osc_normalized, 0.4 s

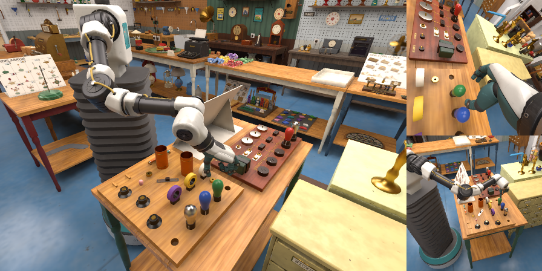R 446 -606 141, 0 1 -100, 99 16 0, 55, tips 15 12 124, 24 81 125, 6 81 125, -10 40 66, -21 39 60. Base. Camera 341 -1125 597, 8 85 -51, 100 -9 1

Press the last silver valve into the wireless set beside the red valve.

[-0.007, 0.001, 0.004, 0.000, 0.000, 0.000, -0.14, 0.000, 0.000, 0.000, 0.000, 0.000, 0.000, 0.000, 0.000, 0.000, 0.000, 0.000, 0.000, 0.000, 0.000, 0.000, -0.272, -0.260, -0.077]
